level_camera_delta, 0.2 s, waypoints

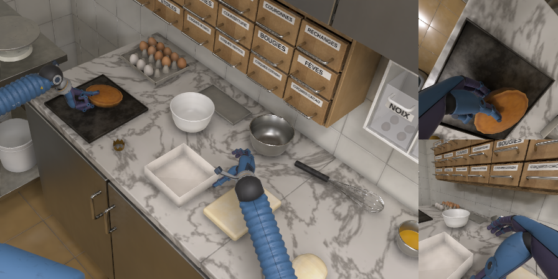R 168 1286 1183, -43 75 50, 51 -26 82, 116, tips 15 -27 139, 23 111 142, 6 111 142, -11 112 137. L -344 1369 1621, 79 33 52, 27 -94 19, 24, tips 15 -28 145, 24 -66 142, 7 -66 142, -9 -35 58. Camera 1430, 6 70 72, 100 -9 0

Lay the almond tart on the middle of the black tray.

R500500500t501500500i500500500m500500500r500500500 L502507501494499509485t500499500i500501500m500501500r500500500
